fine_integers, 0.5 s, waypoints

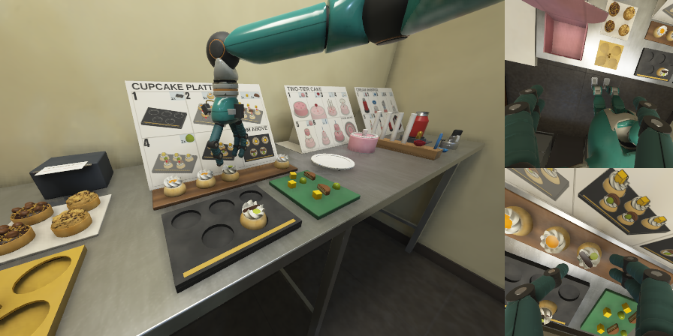R 551 -283 80, 0 1 -100, 34 -94 -1, 60, tips 0 -39 145, 12 38 146, -12 38 146. L 382 215 412, -1 -1 -100, 0 -100 1, 126, tips 0 75 145, 12 -74 147, -12 -74 147. Base. Head -39 24. Camera 179 -59 235, 71 -58 -41, -63 -77 0
55098,-28318,7996,-30895,-5376,33,5963,0,-3882,14517,1151,3781,14635,-1151,3799,14645,38213,21531,41215,31363,-7,-83,12610,0,7514,14544,1152,-7406,14654,-1151,-7406,14654,0,0,0,-6870,4197

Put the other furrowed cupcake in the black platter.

55139,-28250,5636,-30869,-5231,-77,5365,0,-3483,14517,1151,3531,14635,-1152,3499,14645,38239,21540,41190,31361,-2,-93,12610,0,7514,14544,1152,-7406,14654,-1152,-7406,14654,-9,-7,1,-6861,4194
